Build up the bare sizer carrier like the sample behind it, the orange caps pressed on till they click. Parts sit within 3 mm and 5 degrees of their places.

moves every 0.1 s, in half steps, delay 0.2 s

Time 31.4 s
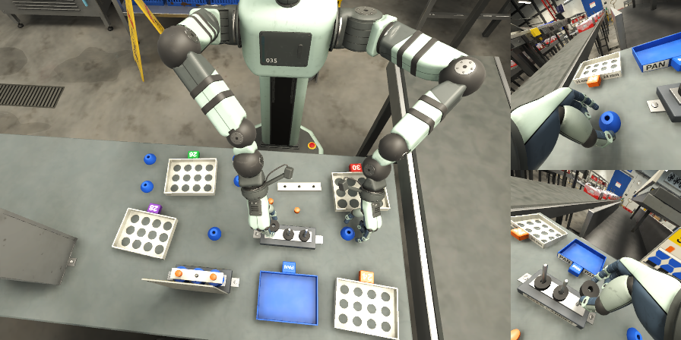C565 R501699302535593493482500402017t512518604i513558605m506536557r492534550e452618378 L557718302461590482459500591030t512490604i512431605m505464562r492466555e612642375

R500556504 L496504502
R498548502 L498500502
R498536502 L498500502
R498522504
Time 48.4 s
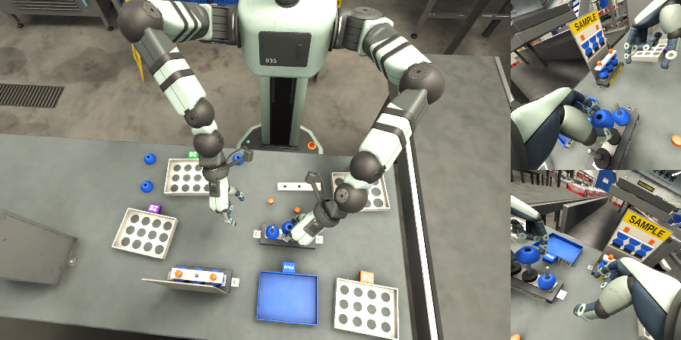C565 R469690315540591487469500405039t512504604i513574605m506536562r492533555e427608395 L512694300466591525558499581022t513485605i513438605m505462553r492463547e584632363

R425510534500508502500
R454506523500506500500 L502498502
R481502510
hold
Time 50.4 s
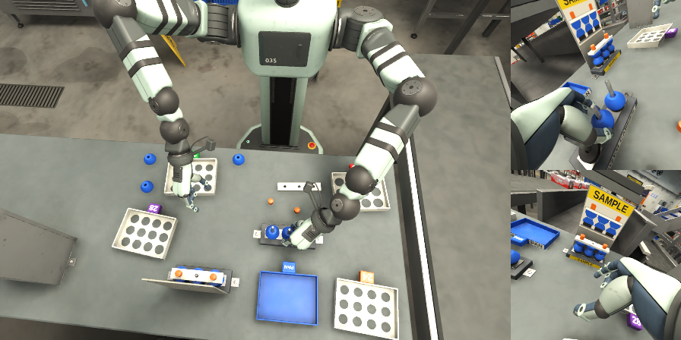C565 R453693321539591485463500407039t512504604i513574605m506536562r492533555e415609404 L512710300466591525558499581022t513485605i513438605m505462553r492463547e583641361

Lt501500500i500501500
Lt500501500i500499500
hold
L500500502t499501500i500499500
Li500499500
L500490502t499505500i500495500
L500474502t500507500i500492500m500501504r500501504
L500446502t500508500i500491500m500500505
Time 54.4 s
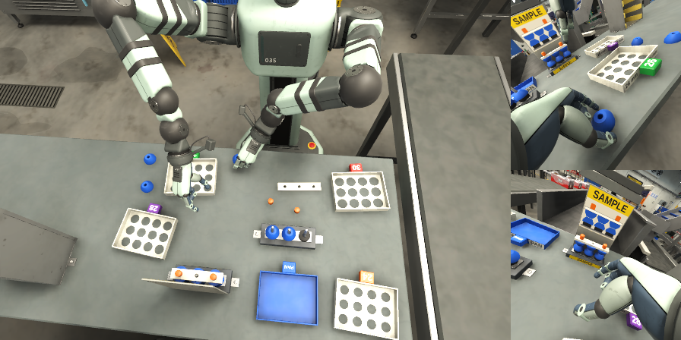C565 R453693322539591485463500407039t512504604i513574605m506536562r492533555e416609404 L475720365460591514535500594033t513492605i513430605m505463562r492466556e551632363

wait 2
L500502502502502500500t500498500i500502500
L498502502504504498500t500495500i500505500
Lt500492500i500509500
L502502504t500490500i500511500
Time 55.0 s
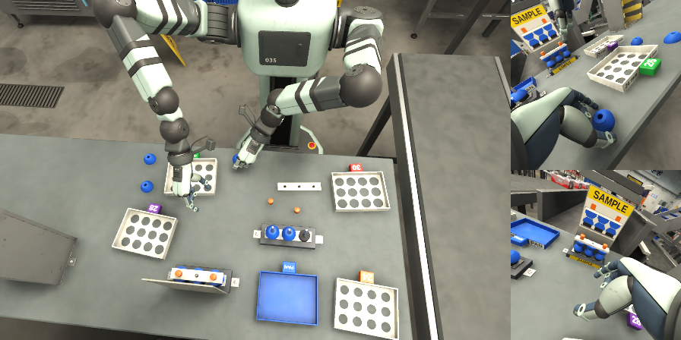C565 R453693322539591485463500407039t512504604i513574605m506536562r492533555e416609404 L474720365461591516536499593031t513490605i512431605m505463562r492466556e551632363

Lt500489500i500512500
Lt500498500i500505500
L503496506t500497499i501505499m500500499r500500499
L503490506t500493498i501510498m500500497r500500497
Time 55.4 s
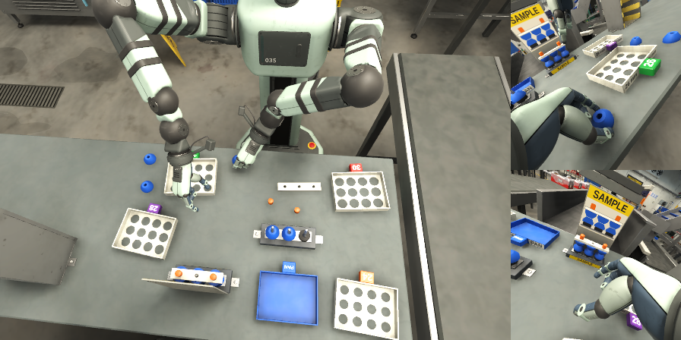C565 R452693322539591485463500407039t512504604i513574605m506536562r492533555e415609404 L474719365461591516536499593022t513484605i512436606m505463562r492466556e552632363

L502484504t501489498i501511498
L502484502t501492499i501506499m500500497
L502490502t501496499i501503499m500500497r500500498
L502494502i500503499r500500498
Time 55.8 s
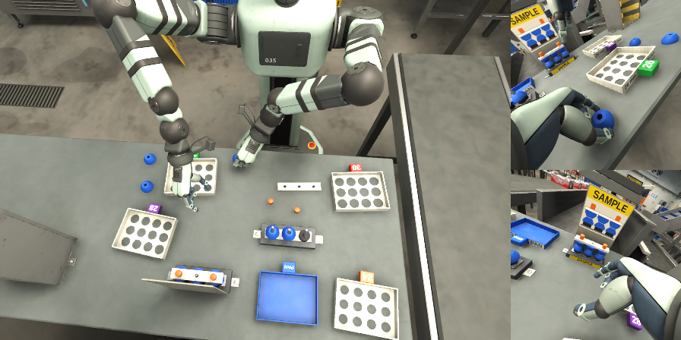C565 R453693322539591485463500407039t512504604i513574605m506536562r492533555e415609404 L474718365462591517536498593022t512485604i513437605m505463560r492466553e552630364

Lm500500498r500500498
Lr500499498
hold
hold
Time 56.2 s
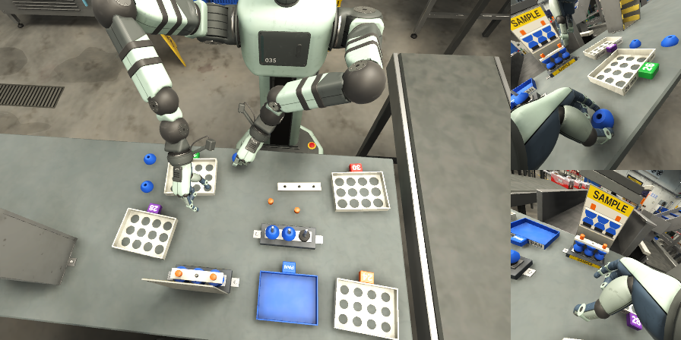C565 R453693322539591485463500407039t512504604i513574605m506536562r492533555e416609404 L474717365462591517536498593023t513485604i512436605m505463556r492465550e552630364

hold
hold
L506498499
hold
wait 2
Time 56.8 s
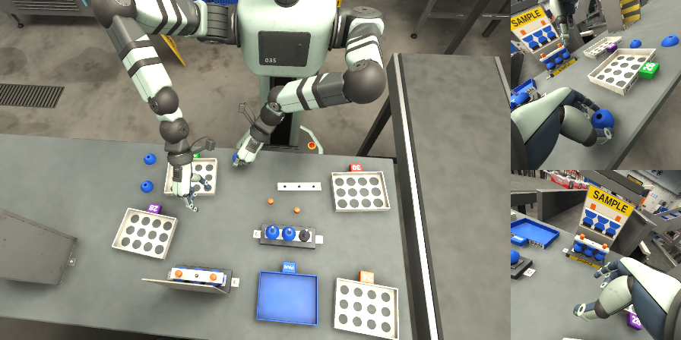C565 R453693322539591485463500407039t512504604i513574605m506536562r492533555e416609404 L475717365462591517536498593023t513485604i512436605m505463556r492465550e553629364

R485504510500502500500 L504484500500498500500
R464510520500506500500 L509468493
R437520531500508500500 L525460469500492500500e542478502
R418526539500510502500 L545460445500486500500
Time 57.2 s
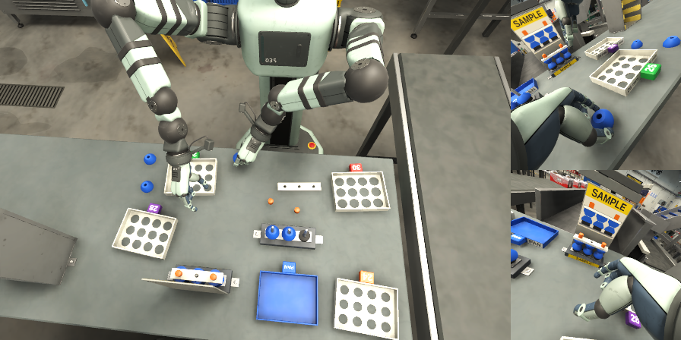C565 R449694323539591484461501408039t512504604i513574605m506536562r492533555e413610406 L476714364462591517536498593023t513485604i512436605m505463556r492465550e554627364

R406530544500512502500 L559462428500484500500
R404530544500512500500 L562466421500482500500
R400532546500512500500 L564468419500482500500
R400532546500514502500e450548565 L562468421500482500500
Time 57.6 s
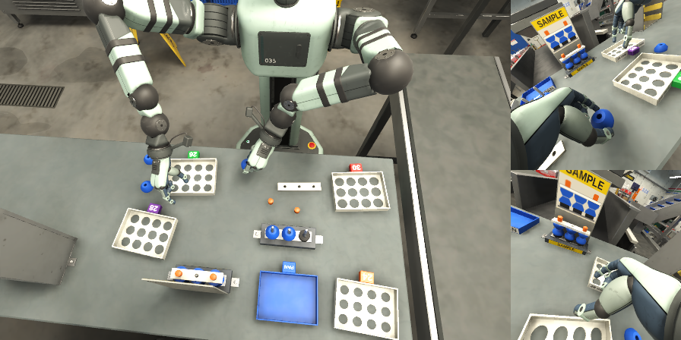C565 R430700331538591481454501411039t512504604i513574605m506536562r492533555e402616417 L486706350460591512525498597023t513485604i512436605m505463556r492465550e568623365

R400532546500514502500e458548565 L562468421500482498500
R402532546500512502500 L564468421500482498500
R412528543500510500500 L564468421500482500500
R425524538500510500500e493508529 L564468419500482500500
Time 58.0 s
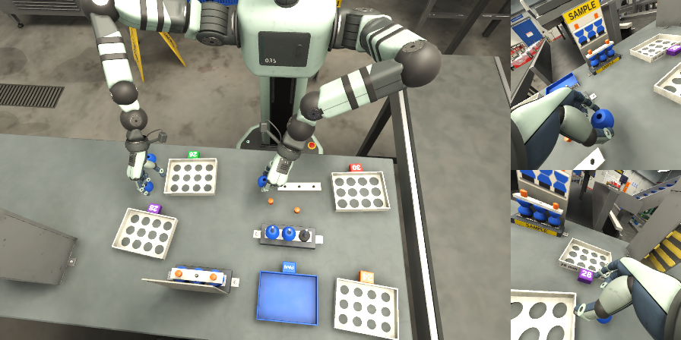C565 R406709342535591477445500416039t512504604i513574605m506536562r492533555e393626432 L501699330460591507510497599023t513485604i512436605m505463556r492465550e580620367

R450516525e504486504 L562468419500482498500
R475506513500504502500e505484493 L564470421500482498500
R493502507e503494492 L562470421500482500500
R498498504e502498496 L560472423498482500500
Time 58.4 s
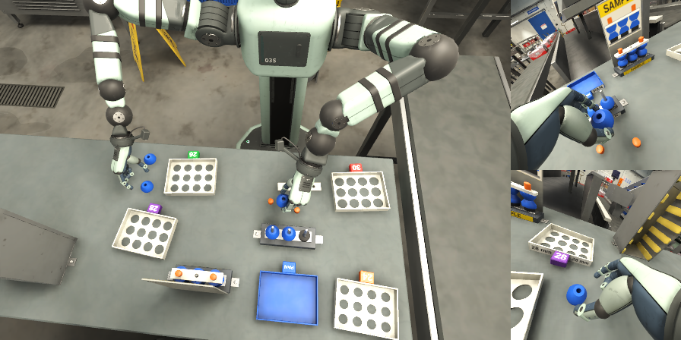C565 R397712346534591476442500419039t512504604i513574605m506536562r492533555e392626435 L512693315460591502499497600023t513485604i512436605m505463556r492465550e587619369

L554486434498482498500
L543502449500482498500
L523512473500488500500
L509512491
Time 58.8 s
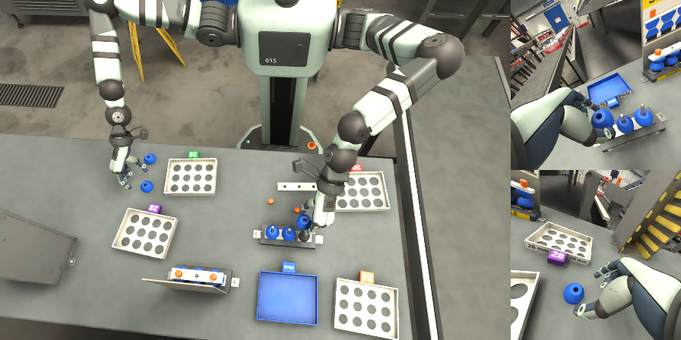C565 R396712346534591476442500419039t512504604i513574605m506536562r492533555e392626435 L523690300460592497486497599023t513485604i512436605m505463556r492465550e588620369

hold
L502502504
hold
hold
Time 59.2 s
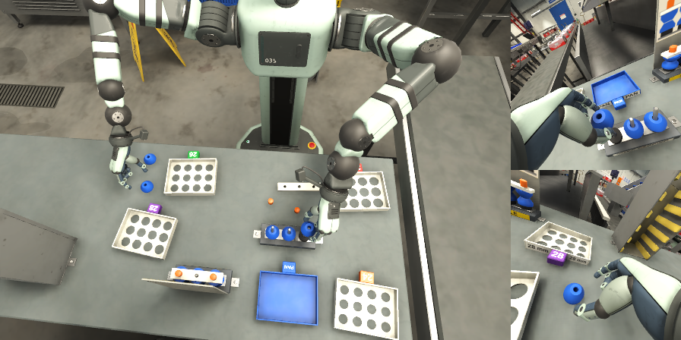C565 R396712346534591476442500419039t512504604i513574605m506536562r492533555e392626435 L524692299460592496484497599023t513485604i512436605m505463556r492465550e588621369

Lt499496500
hold
R504498502 Li501505500
R506498501
Lt501495500
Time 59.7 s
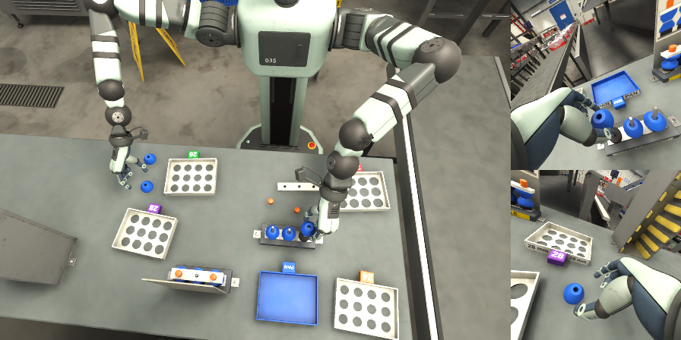C565 R397712346534591476442500419039t512504604i513574605m506536562r492533555e392626435 L524692299460592496484497599023t512485604i513437605m505463556r492465550e588621369

hold
hold
hold
R506508499t500504500i500496500e502500484 L500508502
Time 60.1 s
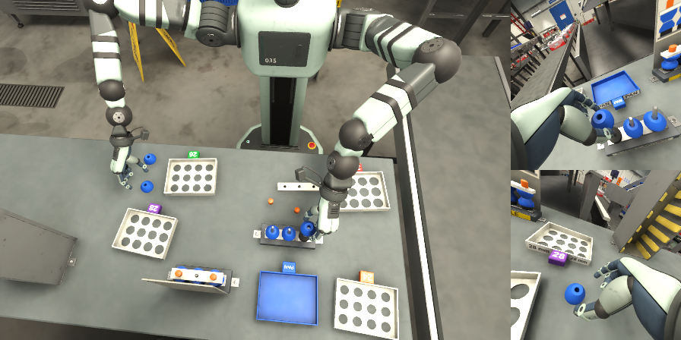C565 R397712346534591476442500419039t512504604i513574605m506536562r492533555e392626435 L524692299460592496484497599023t512485605i513437605m505463556r492465550e588621369

R512520497t500503500e503500474 L498520502502500500500
R517530492t500507500i500492500m500500498r500500499e501510468 L498532502
R519532490t500502500i500499500m500501500r500501500 L500538502
R516526494500500498500 L500550502e499534486
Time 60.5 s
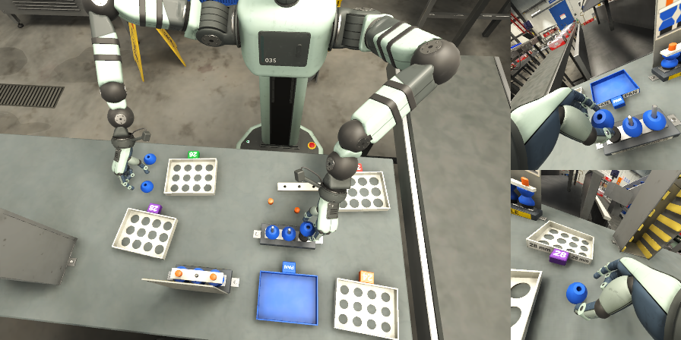C565 R399716345534591476442500419033t513508604i513569605m506536562r492533555e393626431 L523696299460592497484496599023t512485605i513437605m505463556r492465550e587623367

R512518497m500500501r500500501 L502556504
R508508499 L502548504
R504502502 L502534502
L502520502
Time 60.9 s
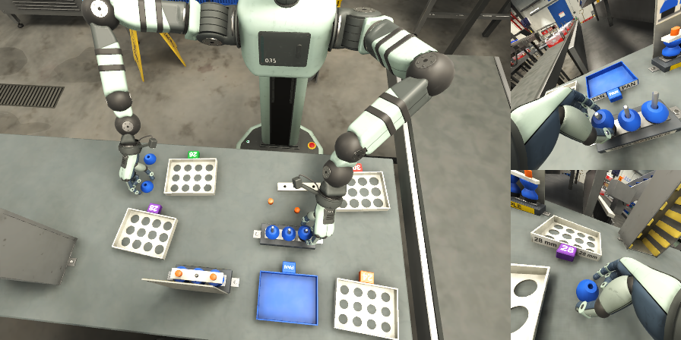C565 R401721343535591476441501419032t512509604i513570605m506537562r492534555e392629428 L523706299460592497484496599023t512485605i513437605m505463556r492465550e586630365

L502508504
L502502504
L502500502t502494499i500505499
R502498502
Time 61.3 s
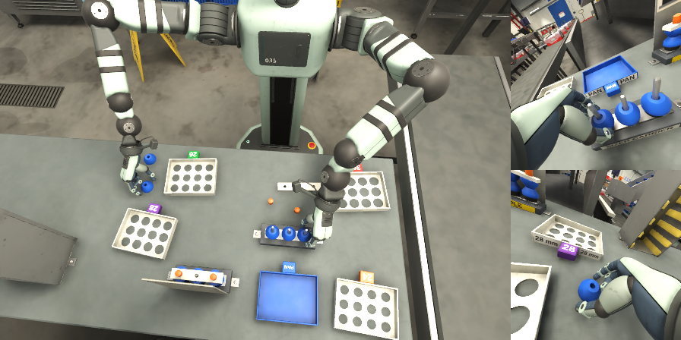C565 R401721343535591476441501419032t513509604i513570605m506536562r492534556e392629428 L523710299460592497484496599023t512485605i513437605m505463556r492465550e586631364

hold
Rt500502500i500498500 Lt500496500i500504500
R502502502t500506500i500494500 Lt499499500i500501500
R502504502t500509500i500491500 L502500502t499500500i501500500
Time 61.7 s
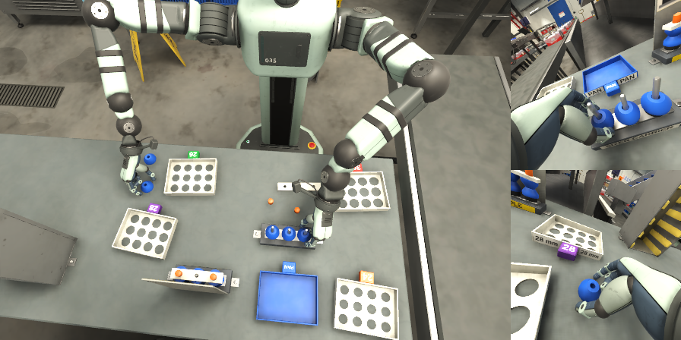C565 R401721343535591476441501419032t513508604i513570605m506536562r492534556e392629428 L523710299460592497484496599022t514485605i513437605m505463556r492465550e586631364

Rt500512500i500489500 Lt500501500i501499500
R500504502t500512500i500489500 Lt500501500i500499500
Rt499500500i500495500 Lt500501500
R500502504t499504499m500500499r500500499 L500496502t500503500i500497500
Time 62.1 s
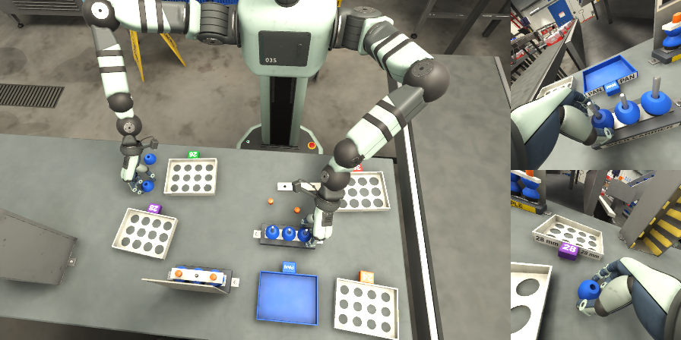C565 R401721343535591476442501419023t514514605i513562605m506536562r492534556e392630427 L523710299460592497484496599024t513486605i513435605m505463556r492465550e586632364

R502486504t499509498i501493498m500500497r500500497 L500482502t500507500i500494500m500500502r500501502
R506464503500498498500t500513498i501491498 L502460502t500509500i500491500m500500504r500501504
R530438497497498488500t501510499i501492498m500500497 L502430502t500511500i500489500m500500505r500501504
R556426494496500476500t501505499i501495499m500500497r500500498 L502408504498500502500t500511500i500489500r500500503
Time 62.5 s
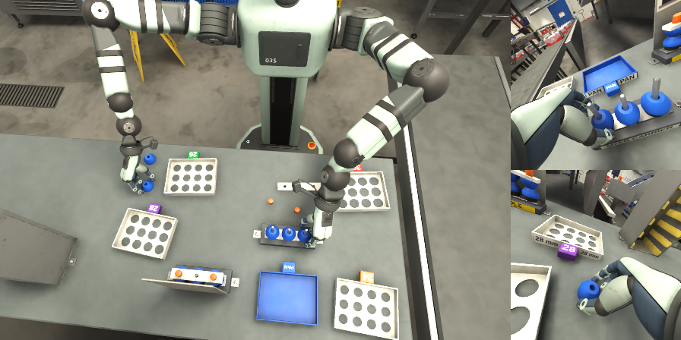C565 R401719343535591476442501419022t513514604i513561605m506537560r492534554e393627429 L523708299460592497484496599031t513491605i513431605m505463557r492466551e586629365

R573426490495500468500t501503499i501496499r500500498 L501408510495504513500t500509500i500492500m500500502r500500502
R581434488494498462500m500500498r500500498 L499424514492510523500
R585438485494498460500t500504500r500501498 L499448514489514529500m500500501r500500501e564514520
R587440485494498460500 L497462514487516531500
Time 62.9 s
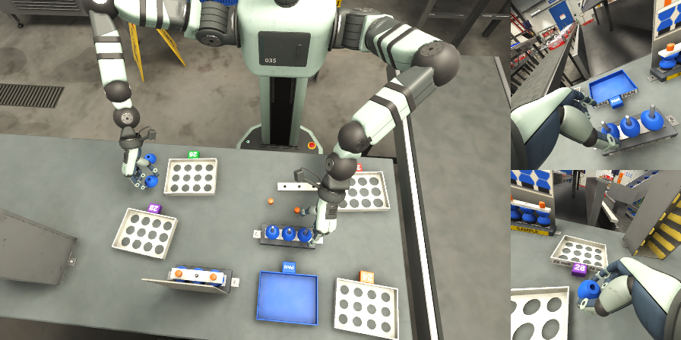C565 R416703341554580473444511418023t513513604i513561605m506537557r492534551e394623433 L523688301452588495487498599051t513504605i513418606m505463562r492466555e592622370

R587440485494498460500 L498470516487516531500
R587440485494498460500e496512496 L496468517487516533500
R587438485494498460500e497512490 L496468519487514533500
R587440487494498460500t500506499 L496470517487514533500
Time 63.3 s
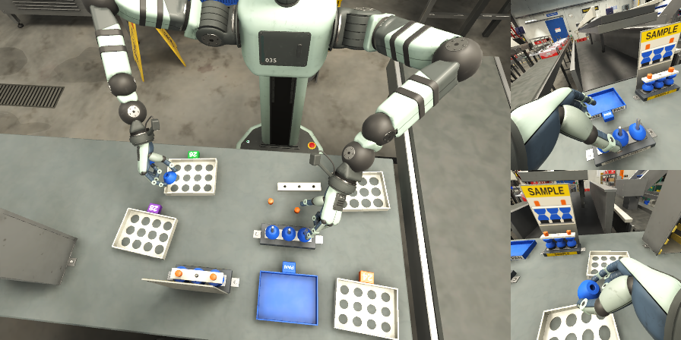C565 R435690337575560471450523417023t513513605i513561605m506537556r492535550e393624433 L521680303433574494498506600051t513504605i513418606m505463562r492466555e606628374

R587440485494498462500t500505500i500497500 L494470517487516531500
R589442485494498460500 L496470517487516533500
R587442485494498460500i500496499 L496470517487516533500
R587442487494498460500i500494499 L496472517487514533500
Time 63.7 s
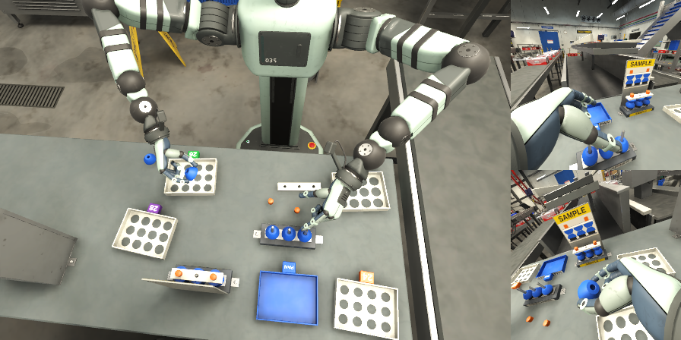C565 R453676333589535470459533415023t513514605i513562605m506537556r492535550e394625429 L519673307417556496507516598051t513504605i513418606m505463562r492466555e614635378

R587440487494500462500t501504499i500495499 L494470517487514531500
R589440487494500460500 L494470517487516531500
R591440485492498461500 L491470515485516534500
R589442485492498461500 L491470515487514533500
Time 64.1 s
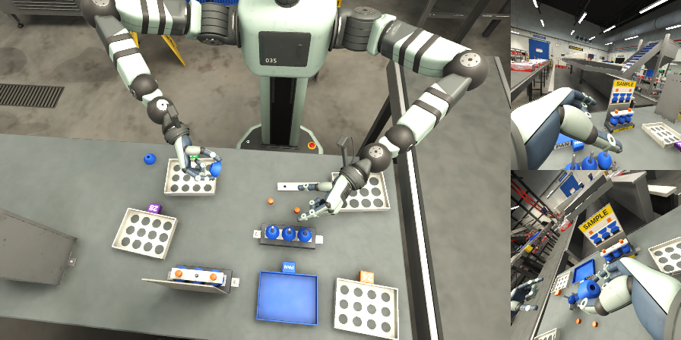C565 R470665330595511470468539414023t513513605i512561605m506537556r492535550e397623420 L518667310407538501512526596051t513504605i513418606m505463562r492466555e617643379

R589442485494498460500t500504500i501496500 L491470515487514533500
R589442487494498460500 L492470517487516533500
R585444487494498462500 L492470517487516533500
R573452490495500468500t500506499i501494499 L492468517487516531500
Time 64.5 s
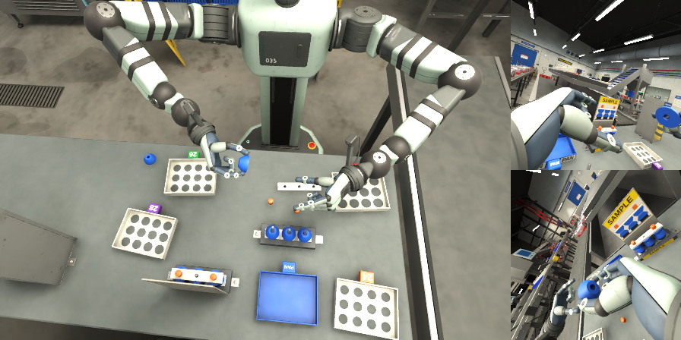C565 R491650326593479471482542411023t514513605i513561605m506537556r492535550e405622406 L516660313401512510514540591051t513504605i513418606m505463562r492466555e615650377

R548468493496500478500 L489468515487514531500
R524482500497500488500 L488470517485514534500
R506492501 L488470517485516534500
L488470515487516531500
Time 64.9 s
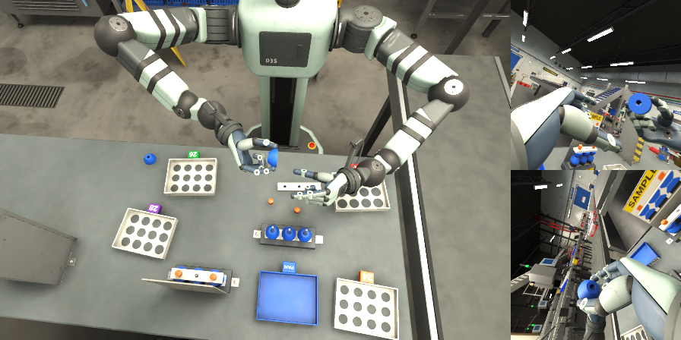C565 R502643324589463472490542410023t513514604i513561605m506537556r492535550e412623397 L514653316402493519514550586051t513504605i513418606m505463562r492466555e610658373

R498498502500500500500 L488468515487514531500
L489472515489514529500
L493480511492510521500
L497488506495504513500
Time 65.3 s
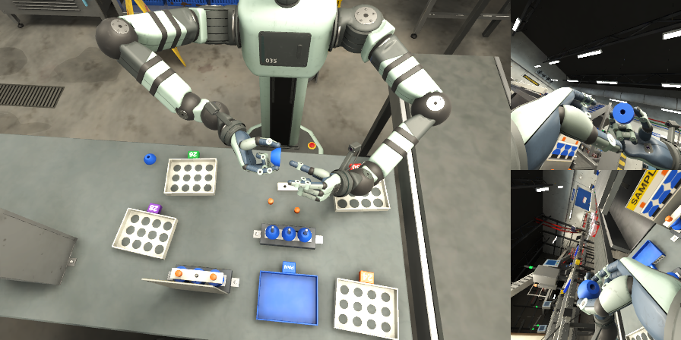C565 R502642324588462472490542410023t513514604i513561605m506537556r492535550e412623397 L512647319409474532510561579051t513504605i513418606m505463562r492466555e601666368

hold
hold
L500498504
hold
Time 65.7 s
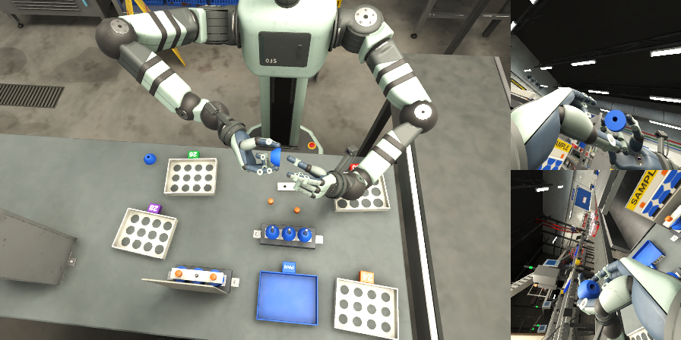C565 R502642324588462472490542410023t513514604i513561605m506537556r492535550e412623397 L512645320412468536507564576051t513504605i513418606m505463562r492466555e599668367

hold
hold
R500500504
R498500504 L498498504
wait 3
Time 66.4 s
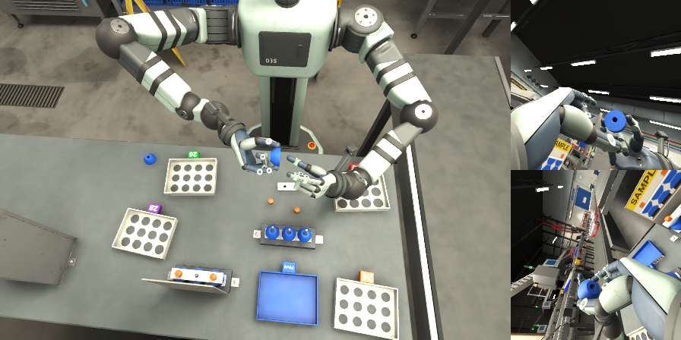C565 R501642324588462472490542410023t513514604i513561605m506537556r492535550e411623397 L511644320412468535507564576051t513504605i513418606m505463562r492466555e599668367

L498498504500502500500i500501500
L493492511t500497500i500505500
L484484518500502502500t500493500i500508500
L476482521t500490500i500510500
L472484519t500491499i500510499
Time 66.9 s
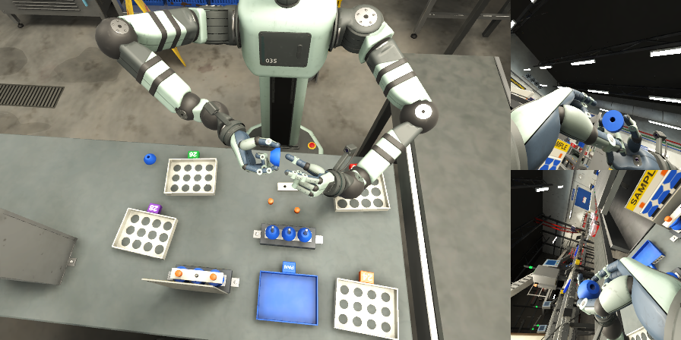C565 R502642324588462472490542410023t513514604i513561605m506537556r492535550e411623397 L510643322413467536508564577045t513501605i513423606m505463562r492466555e598667367

L481490512t500492499i500510499
L491494507t500492500i500510500
Lt500491500i500511500
Lt500490500i500511500
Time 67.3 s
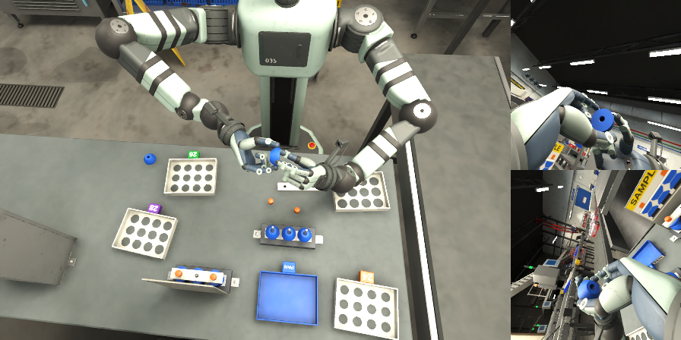C565 R501642324588462472490542410023t513514604i513561605m506537556r492535550e412623397 L505641324413467537508564577026t513489605i513437605m505463562r492466555e597666366

Lt500490500i500499500
Lt500499499i500503499
Lt500495499i501508498m500500498r500500498
Lt500492498i501513497m500500497
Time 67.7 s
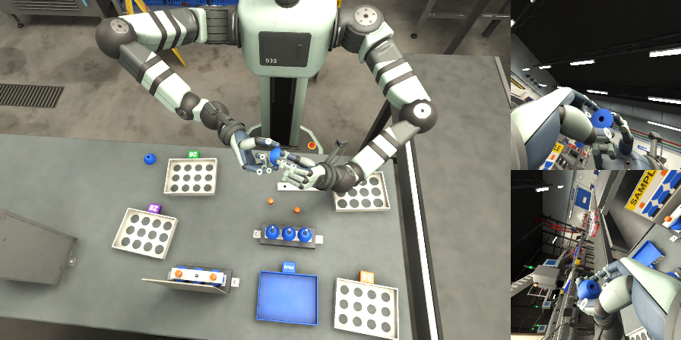C565 R501642324588462472490542410023t513514604i513561605m506537556r492535550e411623397 L505641324413467537508564577023t513486605i512438605m505463562r492466555e597666366

Rt501505500i500496499 Lr500500497
Rt501502500i500498500 Lt501488498i502513498m500500497
R498500502t500499500i501500500 L502500502i502512498r500500498
Ri500501500 Lm500500497r500500498
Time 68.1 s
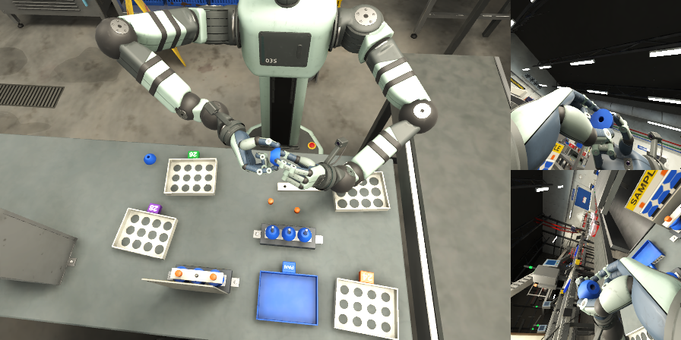C565 R502642324588462472490542410023t513513604i513561605m506537556r492535550e412623397 L505641324413467537508564577022t513486604i513440605m505463559r492466552e597666366

Rt500499500i500501500 Lr500500498
Rt500499500i500501500
R498500504t500497500i500503500 L504500504m500500498r500500498
R485504508t500494500i500508500m500500502r500500502 L518504496
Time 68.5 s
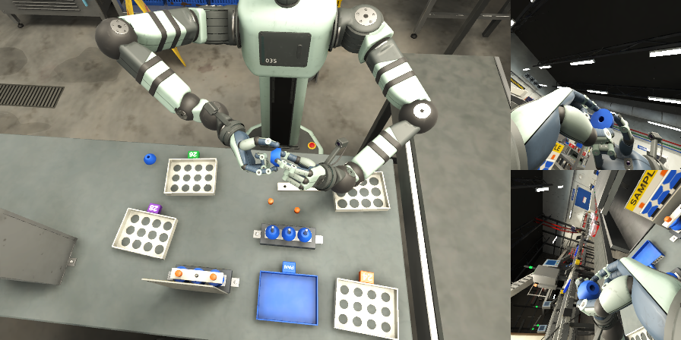C565 R501642324588462472490542410025t513512604i513563605m506537556r492535550e411623397 L506641324413467537508564577022t513486604i513440605m505463556r492466550e597666366

R467512513500500502500t500491500i500511500m500500504r500499503 L531512489500500498500
R444526522501500508500t500494500m500500504r500499504 L536524480501498486500m500500498r500499498
R427538532502500518500m500500503r500499503 L532536477501496472500
R417546537505500528500m500500502r500500502 L522538478501494466500
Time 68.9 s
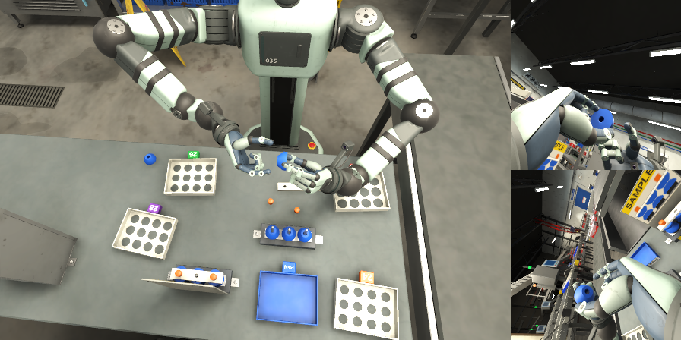C565 R493647327590466472488542410038t513504604i513574606m506536560r492534553e406625401 L512645320411473535511563577022t513486604i513440605m505463554r492465548e600666367

R418546539505502534500r500500502 L508536483502494462500
R418548539506502536500 L501534486502494462500m500499499r500499500
R420550538506500538500 L500534484502494462500
R417550537506500540500i499500500m500500501 L500534482502492462500
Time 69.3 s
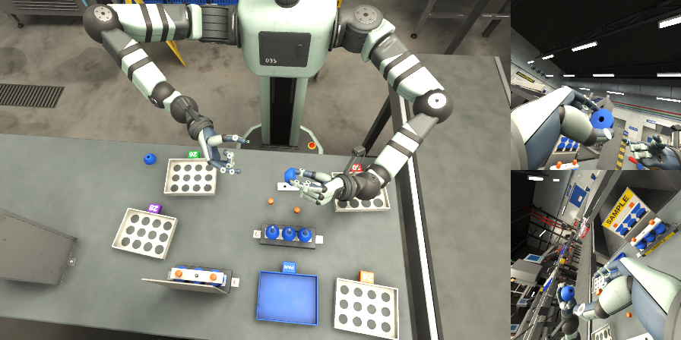C565 R475658335595489470477542412039t513503604i513574605m506536562r492534555e395628419 L513654316405497531524557579022t513486604i513440605m505462553r492464547e606658370

R419548536506502538500e468550584 L500534482502492460500
R420548538506502538500e470586579 L498534484502492462500
R422548538506502538500e477616569 L499534486502494462500
R424550540506500538500e487620552 L498534484502494462500
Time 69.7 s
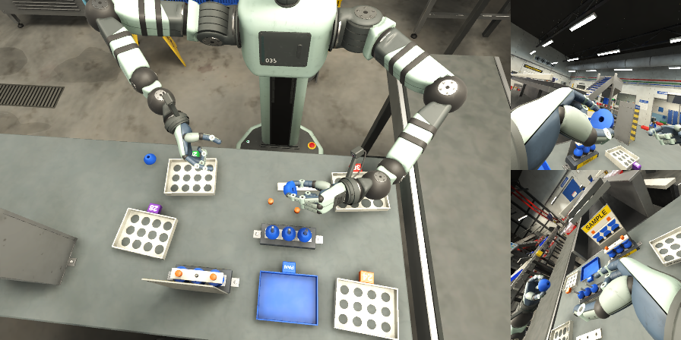C565 R458669342594517470466537414039t513503604i512574605m506536563r492534556e388640438 L513663311406524526535547581022t513486604i513440605m505462552r492464547e608649371

R424552540508500537500e500592542 L498534482502492462500
R421552538508502537500e506556536 L498534482502492462500
R421550538508502539500 L498534484502494462500
R422550540506502540500 L498532484502494460500
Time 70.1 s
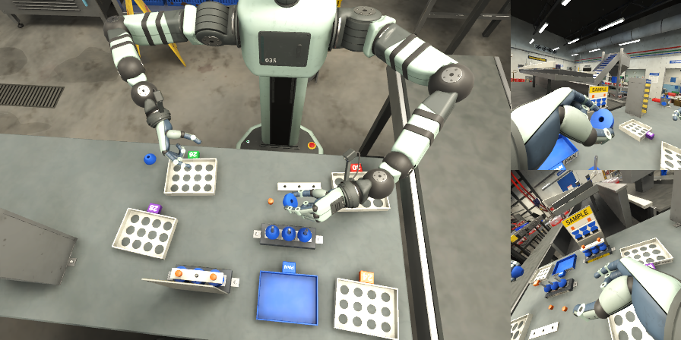C565 R442681350586542470456530415039t513503604i512574605m506536563r492534556e387661448 L512671307415549522542534584022t513486604i513440605m505462552r492464547e606640371

R423552538506502538500 L498534484502492460500
R425552538506502538500 L496534484500492462500
R425550538506500538500 L496534482502494462500t502489498
R425550538506500538500 L498536482502494462500
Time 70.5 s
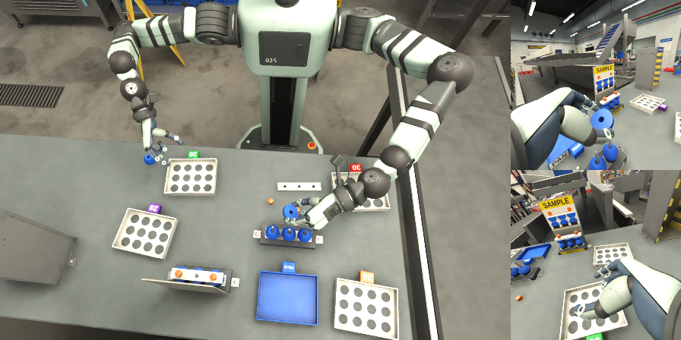C565 R427691357573562471449521417039t513503604i512574605m506536563r492534556e390670455 L512679304429568519545522586022t513486604i513440605m505462552r492464547e599631369

R425550536506502538500 L497536486502494462500
R427550538506502538500 L497536492502492462500
R429550537506502538500 L498534496501492466500
R433546535506502536500 L500524500500496476500
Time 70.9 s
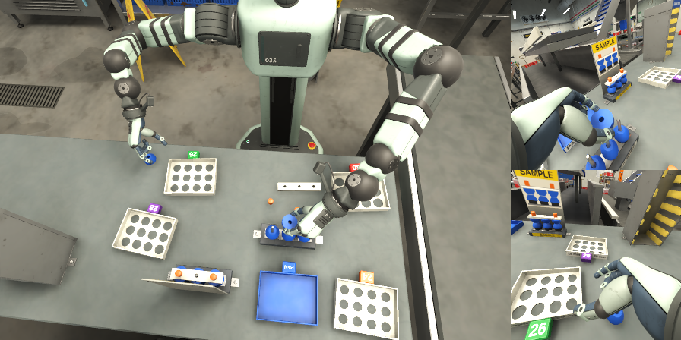C565 R408704365550583474443509418039t513503604i512574605m506536563r492534556e393675462 L511688300453586518545506589022t514486604i513440605m505462552r492464547e587624367

R443540530505500532500 L500512500501498486500
R464524520504500520500 L502504500
R483510510501500510500 L504502502500500498500
R496502504500500504500
